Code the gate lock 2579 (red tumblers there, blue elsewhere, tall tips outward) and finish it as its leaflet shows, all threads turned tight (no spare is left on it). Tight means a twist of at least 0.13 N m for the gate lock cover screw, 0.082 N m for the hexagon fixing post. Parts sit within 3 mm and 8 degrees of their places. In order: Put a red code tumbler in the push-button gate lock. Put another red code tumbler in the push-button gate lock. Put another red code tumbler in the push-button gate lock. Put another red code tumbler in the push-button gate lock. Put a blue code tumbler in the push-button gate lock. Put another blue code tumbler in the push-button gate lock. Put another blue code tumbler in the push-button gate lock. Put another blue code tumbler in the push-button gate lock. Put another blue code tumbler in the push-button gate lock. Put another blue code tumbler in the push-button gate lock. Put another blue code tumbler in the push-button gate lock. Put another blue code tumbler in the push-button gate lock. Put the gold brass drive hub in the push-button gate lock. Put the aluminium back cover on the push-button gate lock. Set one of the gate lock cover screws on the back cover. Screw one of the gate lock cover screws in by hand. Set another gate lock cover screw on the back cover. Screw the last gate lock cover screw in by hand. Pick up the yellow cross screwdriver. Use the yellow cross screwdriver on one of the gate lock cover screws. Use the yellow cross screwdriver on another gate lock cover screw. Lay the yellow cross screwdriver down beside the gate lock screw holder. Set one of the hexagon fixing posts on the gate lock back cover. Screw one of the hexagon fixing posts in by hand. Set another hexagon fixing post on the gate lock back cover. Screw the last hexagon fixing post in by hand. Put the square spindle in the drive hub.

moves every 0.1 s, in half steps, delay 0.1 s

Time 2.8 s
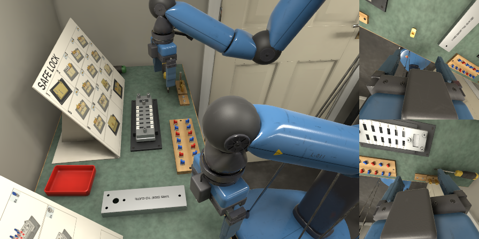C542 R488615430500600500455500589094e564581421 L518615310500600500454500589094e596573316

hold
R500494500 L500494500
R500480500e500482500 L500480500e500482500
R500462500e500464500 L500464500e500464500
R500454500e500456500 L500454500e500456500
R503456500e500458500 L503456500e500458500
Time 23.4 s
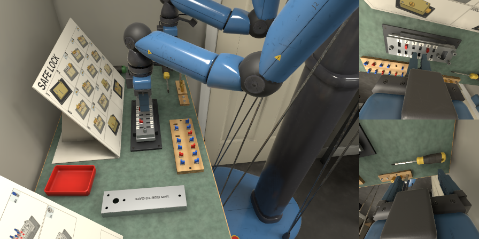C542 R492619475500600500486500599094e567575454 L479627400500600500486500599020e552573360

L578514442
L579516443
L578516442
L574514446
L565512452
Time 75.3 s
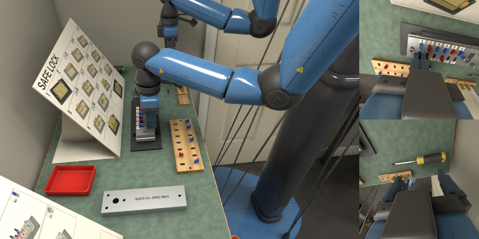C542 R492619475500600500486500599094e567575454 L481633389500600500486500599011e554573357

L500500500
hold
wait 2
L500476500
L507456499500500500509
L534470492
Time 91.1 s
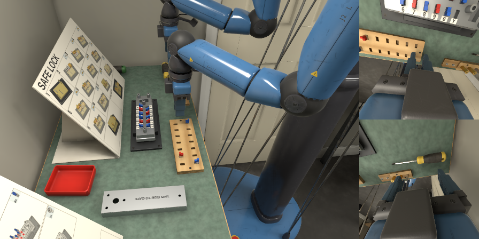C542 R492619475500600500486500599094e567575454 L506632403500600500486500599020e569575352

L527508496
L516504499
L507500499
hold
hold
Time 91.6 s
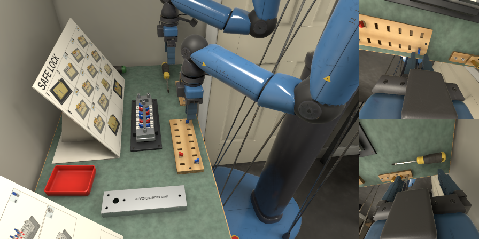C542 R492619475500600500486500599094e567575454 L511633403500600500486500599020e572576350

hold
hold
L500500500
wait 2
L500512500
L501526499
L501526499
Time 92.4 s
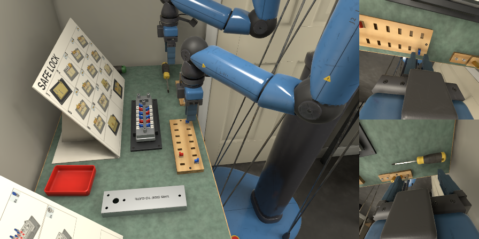C542 R492619475500600500486500599094e567575454 L511637402500600500486500599020e572576350

L500520500
L500512500
hold
hold
L501498501500498500480
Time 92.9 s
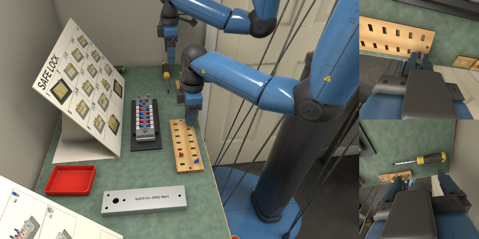C542 R492619475500600500486500599094e567575454 L511639402500600500486500599020e572576350

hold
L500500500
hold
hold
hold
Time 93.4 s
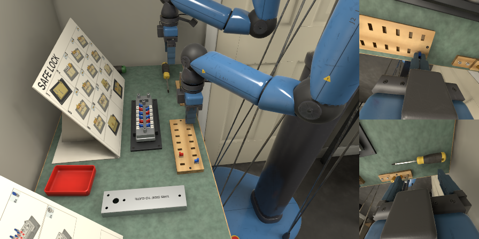C542 R492619475500600500486500599094e567575454 L511639402500600500485500599005e571576350

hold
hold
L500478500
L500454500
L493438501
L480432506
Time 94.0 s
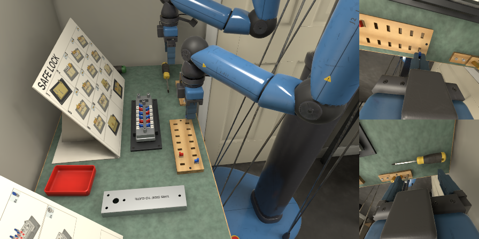C542 R492619475500600500486500599094e567575454 L511631403500600501485499599005e571576350

L452452517
L425480527
L412494531
L412498531
L419498527
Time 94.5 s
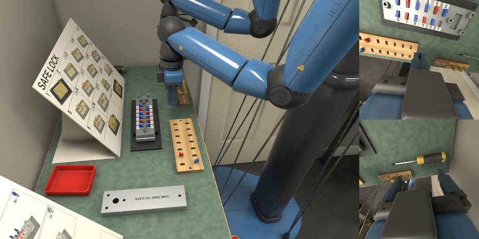C542 R492619475500600500486500599094e567575454 L491624409501600500485500599005e555573362

L432498523500502503500
L449498517
L462498513
L476498507
L487500504
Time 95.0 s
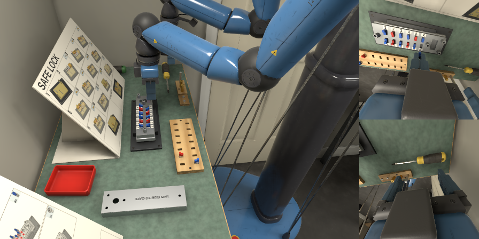C542 R492619475500600500486500599094e567575453 L478624414500600500486500599005e544569369

hold
hold
hold
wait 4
L500514500
L500528500
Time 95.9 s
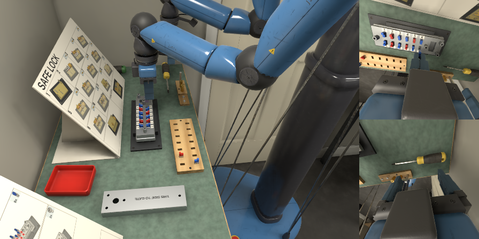C542 R492619475500600500486500599094e567575454 L477625414500600500486500599005e543569369

L500526500
L500520500
L500522500
L500524500
L500514500
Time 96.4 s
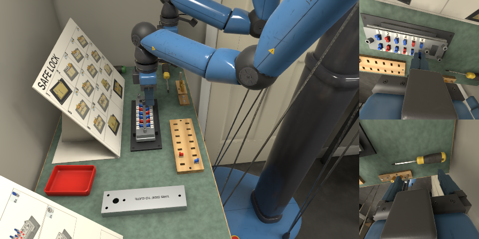C542 R492619475500600500486500599094e567575454 L477632414500600500486500599005e543569369

hold
hold
L500502500500500500510
L500502500500500500506
hold
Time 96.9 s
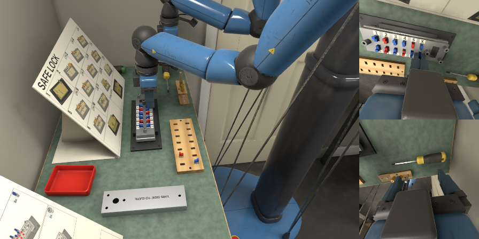C542 R492619475500600500486500599094e567575453 L477633414499600500486500599013e543569369

L500500500
hold
hold
hold
hold
L500474500
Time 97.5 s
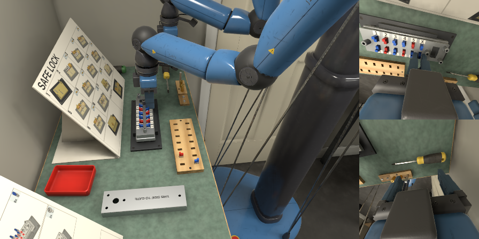C542 R492619475500600500486500599094e567575454 L477633414500600500486500599011e543569369

L503454494500502500535
L513464462499512499500
L524484425499524499500
L530494408501530499500
L533498402500532500500
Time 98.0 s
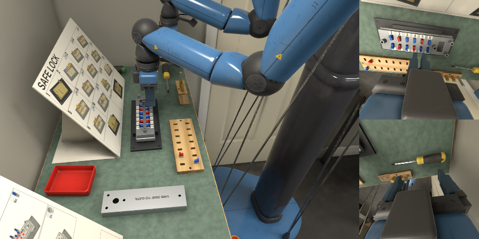C542 R492620475500600500486500599094e567575454 L480626403500600500499500600023e551572361

L534500401500532500500
L533502402500532500500
L531502404497534500500
L530500402497534500500
L530500402499532499500
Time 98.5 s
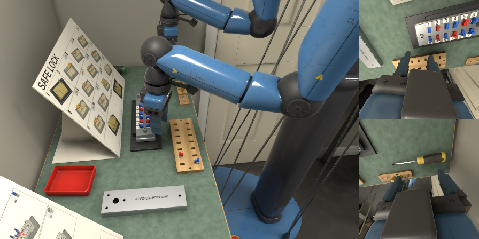C542 R492619475500600500486500599094e567575453 L489626376500600500530500595046e567575351

L531502404499532499500
L531502401499532501500
L531500401499532501500
L531500404497532500500
L530500402497532500500
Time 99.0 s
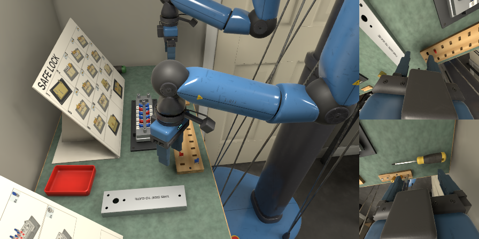C542 R492619475500600500486500599094e567575453 L498626348500600501558499581046e579575350

L531500401499532499500
L531502401499532499500
L530502400497534500500
L528500401497534500500
L530500402497532500500
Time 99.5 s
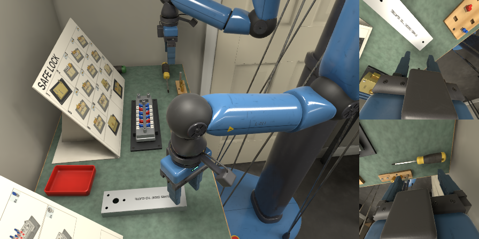C542 R492619475500600500486500599094e567575454 L507626321500600501581500559046e579575353

L530502405497532500500
L524510419499530499500
L517518438499526499500
L510528462497520500500
L504530482497514500500
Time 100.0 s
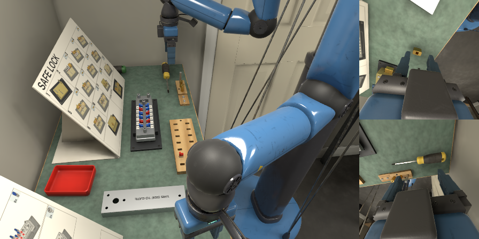C542 R492619475500600500486500599094e567575453 L514629300500600501594500534046e574576351

L503522494500508500500
L501512499500504500500
L500506500
hold
hold
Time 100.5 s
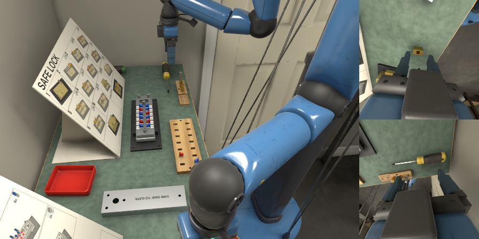C542 R492619475500600500486500599094e567575454 L514633299500600500596500529046e574576351

hold
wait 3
L497516500500502500500
L496532499
L497534497
L499528499
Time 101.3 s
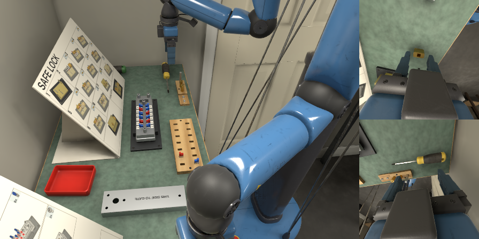C542 R492619475500600500486500599094e567575454 L514639298500600500596500528046e573576351

L500516500
hold
hold
L501500501499500501460
L500500500500500500460
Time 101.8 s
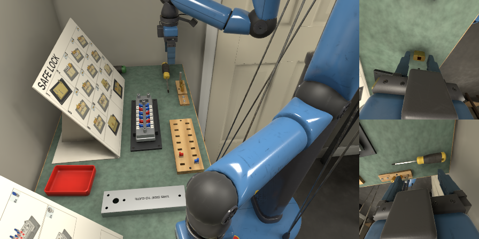C542 R492619475500600500486500599094e567575454 L514641298500600500596500528046e574576351

L500500500500500500460
hold
L500500500500500500468
hold
hold
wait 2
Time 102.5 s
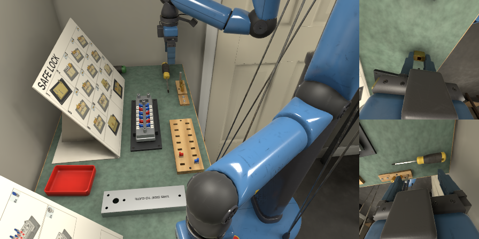C542 R492619475500600500486500599094e567575454 L514641298500600500596500528029e573576351

hold
L500470500
L499440504
L494426520
L487428538
L477456565500502500500
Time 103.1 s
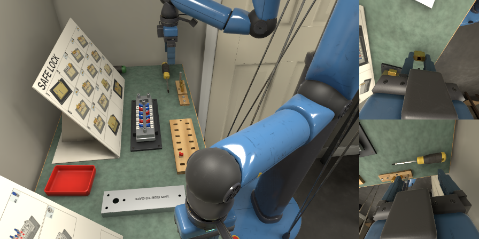C542 R492619475500600500486500599094e567575454 L512626303500600500596500528029e575575352

L469484590500504500500
L466498602501504499500
L466500602503504500500
L466500602
L465500603501504501500
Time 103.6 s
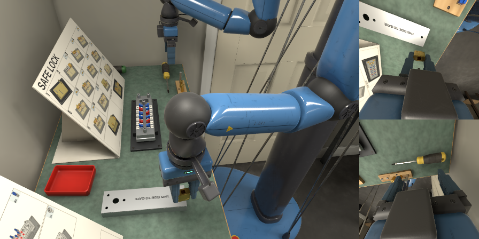C542 R492619475500600500486500599094e567575454 L503624329500600499597500525029e579575352

L465500603
L465500603503504500500
L463500605
L465500603503502500500
L463500602501504501500
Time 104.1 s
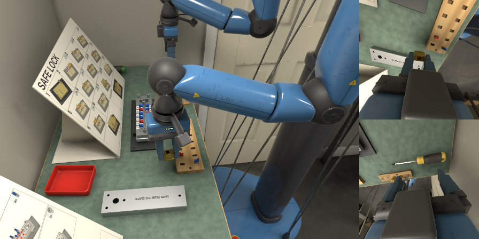C542 R492619475500600500486500599094e567575454 L493624358500600500598500522029e572576350

L462500603500504500500
L463500605501504499500
L465500603
L465500603501504501500
L463498605
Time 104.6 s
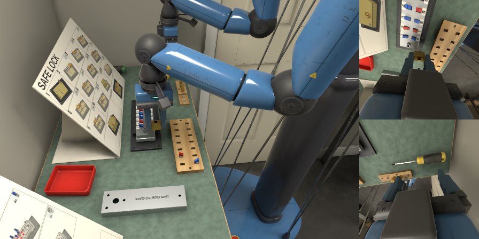C542 R492619475500600500486500599094e567575454 L483625387500600499598500518029e556574356

L465498603501502501500
L465500600503504500500
L467500595
L470498586500502500500
L476498569500502500500
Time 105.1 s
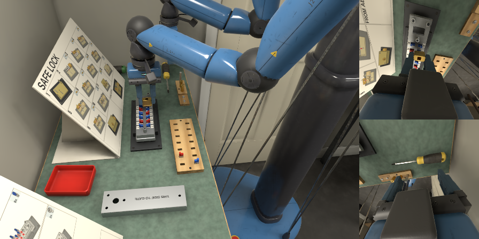C542 R492619475500600500486500599094e567575454 L474625413500600499599500515029e541567370

L482498552501502501500
L489498531501502501500
L496498516
L497498506
L499498501
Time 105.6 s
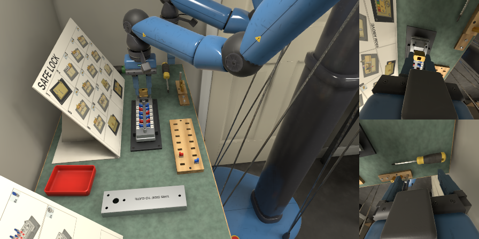C542 R492619475500600500486500599094e567575454 L471625421500600500599500514029e536564375

hold
hold
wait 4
L501514499
L500528500
L500528500
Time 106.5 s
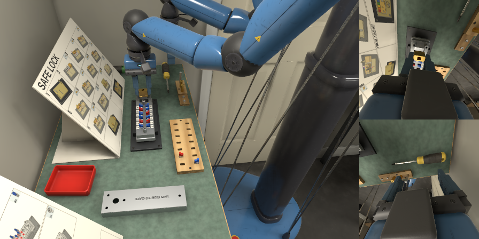C542 R492619475500600500486500599094e567575454 L471627421500600500599500514029e536564375

L500520500
L501520499
L501522499
L500514500
hold
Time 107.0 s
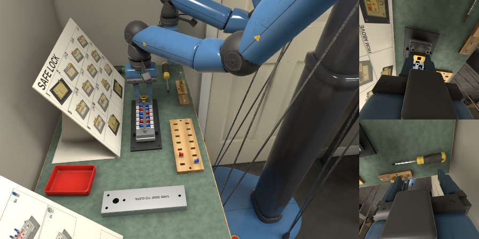C542 R492619475500600500486500599094e567575454 L471633421500600500599500514029e535564376

hold
L500502500500500500510
hold
hold
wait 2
L500500500
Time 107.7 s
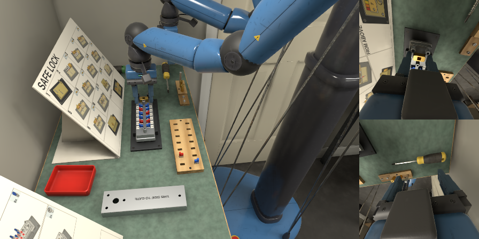C542 R492619475500600500486500599094e567575453 L471634421500600500599500514039e535564376

hold
hold
L501474499
L501454493500496500536
L503462463500482500500
L509482429500466500500
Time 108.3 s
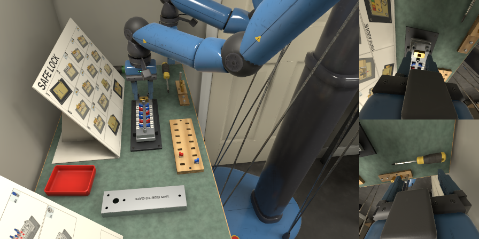C542 R492619475500600500486500599094e567575454 L471627420500600500599500517039e538565373

L511494409500456500500
L511500401500452500500
L511502398500452500500
L513502400499452499500
L513502402499452499500
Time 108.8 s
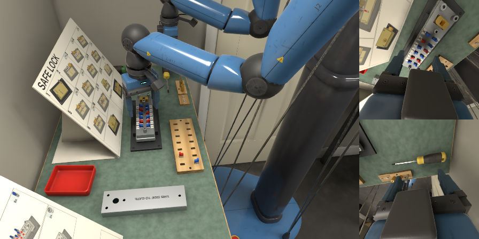C542 R492619475500600500486500599094e567575453 L474626394500600500582500557075e548572360

L510504402500452500500
L511502401500452500500
L513502400499452499500
L511502401499452499500
L511502401497452500500
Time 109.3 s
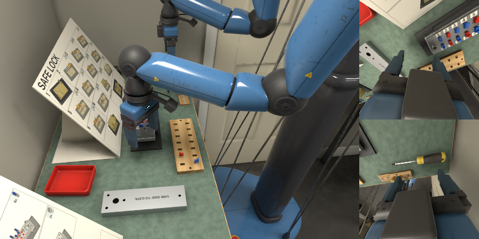C542 R492619475500600500486500599094e567575454 L478627366500600501547499588075e557574352

L511502401499452501500
L511502404500452500500
L509502412499456499500
L507502422497462500500
L506502438497470500500
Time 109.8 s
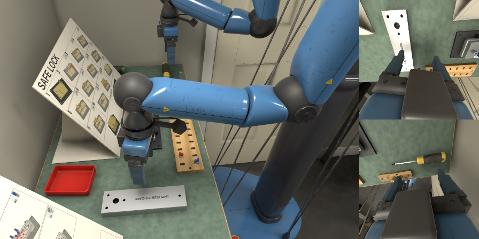C542 R492619475500600500486500599094e567575454 L481628340500600501504499600075e560575348

L506500455499480499500
L503500472500488500500
L501500487499492501500
L501500496
hold
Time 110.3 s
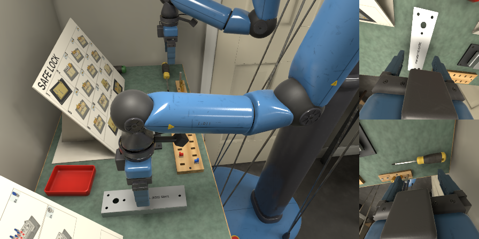C542 R492619475500600500486500599094e567575454 L482628331500600500489500599075e560575347

hold
hold
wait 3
L500522500
L499544499
L499550499
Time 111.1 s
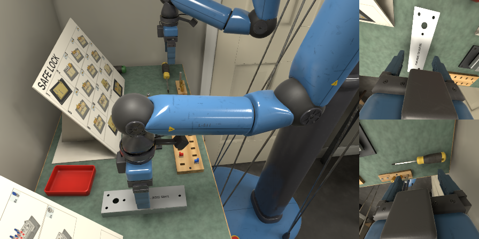C542 R492619475500600500486500599094e567575454 L482633330500600500489500599075e560575347

L497546500
L499540501
L500532500
L500518500
hold
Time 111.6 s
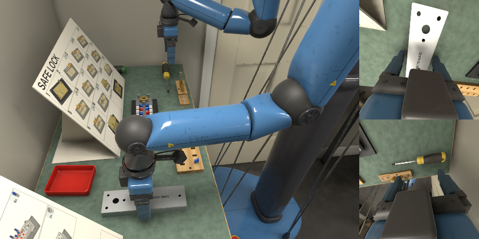C542 R492619475500600500486500599094e567575453 L481643330500600500489500599075e559575347

hold
L500498500500500500460
L500498500500500500460
L500500500500500500460
hold
L500500500500500500460
L500498500500500500460
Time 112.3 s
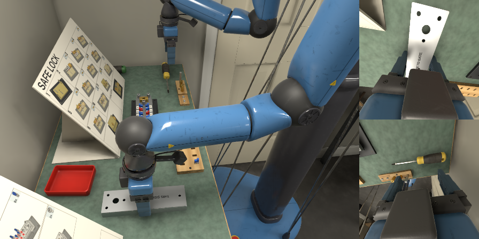C542 R492619475500600500486500599094e567575454 L481643331500600500489500599058e559575347

L500498500500500500490
L500498500500500500490
L500498500500500500490
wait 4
L500472500
L501442501500502500500
L500420508500508500500
L496412521501518499500
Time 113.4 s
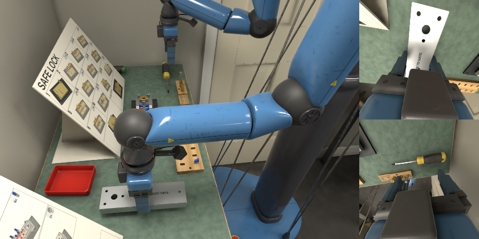C542 R492619475500600500486500599094e567575454 L481634331500600500490500600058e560575347

L487426552501544499500
L480446585500570500500
L479460600499580499500
L482470606500580497500
L480480607501574499500
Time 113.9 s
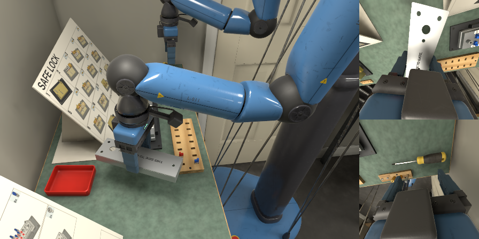C542 R492619475500600500486500599094e567575454 L477618350500600499544501590058e554574350

L477488607503566500500
L479500609503560500500
L482510609501556501500
L487518609501552501500
L494526605501546501500
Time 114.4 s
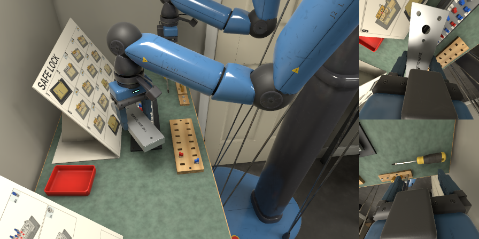C542 R492619475500600500486500599094e567575454 L471617381500600500587500549058e546571358

L503532591501540501500
L508532576500534500500
L508528559501526499500
L510522544503518500500
L507514527501510501500
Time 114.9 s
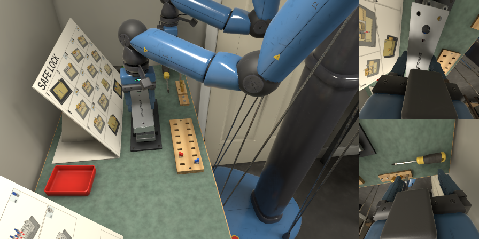C542 R492619475500600500486500599094e567575454 L472625402501600500598500518058e543569365

L504506513500506500500
L501502504
hold
hold
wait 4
L500512500
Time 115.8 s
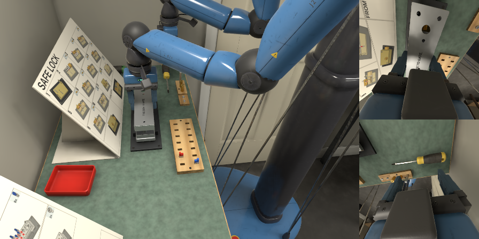C542 R492619475500600500486500599094e567575454 L473627405500600500599500514058e543569366

L500522500
L500520500
L500516500
L501512499
L500510500
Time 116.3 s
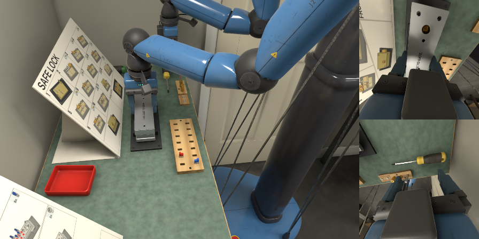C542 R492619475500600500486500599094e567575454 L473632405500600500599500514058e543569366

hold
hold
hold
L503500500500500500517
hold
hold
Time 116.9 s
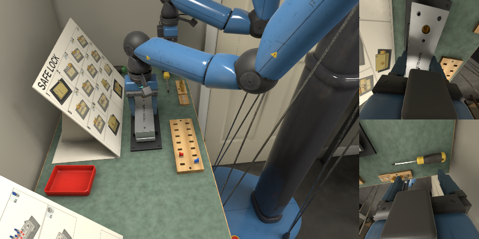C542 R492619475500600500486500599094e567575454 L473633405500600500599500514066e543569366

hold
hold
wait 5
R508502475500478500460 L500474500
R520506446500454500460 L500450497
R528510424500436500460 L507438484500494500500
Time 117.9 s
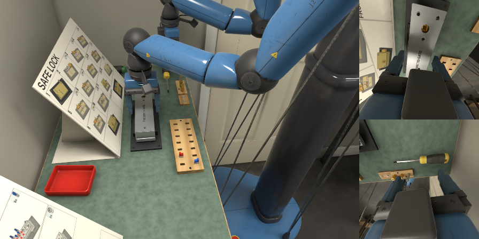C542 R494620469500600500469500595094e571574454 L473628405500600500599500514075e543569366

R534510410500424500500 L518440465500488500500
R537510404499420501500 L530462439500478500500
R534512404497418500460 L541488417500468500500
R534512404499418499460 L545500407500464500500
R533516411499420499463 L544502405499466499500
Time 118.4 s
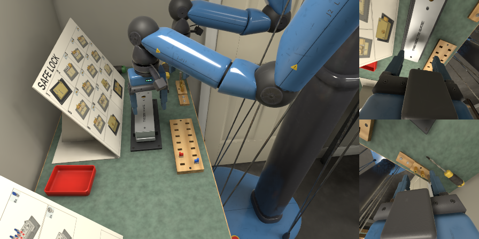C542 R503623443500600501412500547049e580572462 L482619387499600501593500537075e555574357

R524530434497426500500 L545502407499466499500
R514542458497434500500 L545502407499464499500
R507546479497448500500 L545500407499464499500
R503542494500462500500 L544500408500466500500
R500528500500476500500 L544502408500466500500
